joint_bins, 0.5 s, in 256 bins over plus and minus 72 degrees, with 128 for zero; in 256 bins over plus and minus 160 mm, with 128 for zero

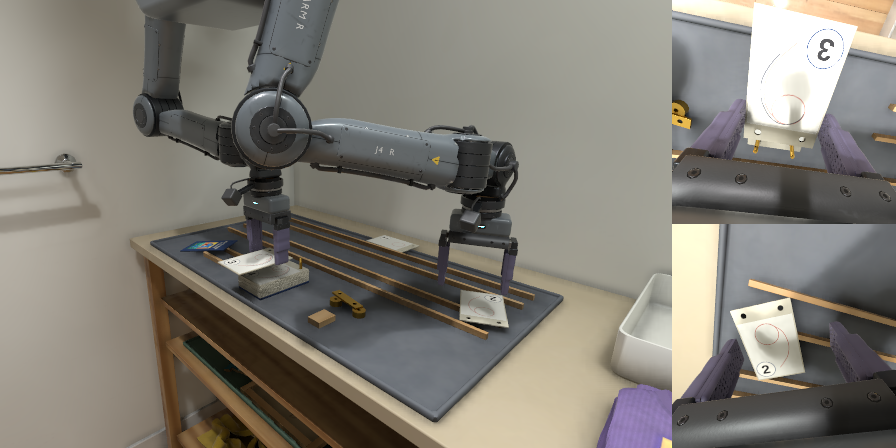R joints -22 -11 30 111 -31 -86 -27, 256 -346 81, 0 1 -100, -43 90 1, 94. L joints -3 26 -81 112 -1 -86 83, 76 11 83, 1 0 -100, 1 100 0, 79. Torso joints 622. Base. Camera -378 -634 372, 68 68 -28, 71 -71 1

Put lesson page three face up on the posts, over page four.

133 128 134 125 126 127 122 255 128 128 127 128 128 128 128 192 128 128 128 128
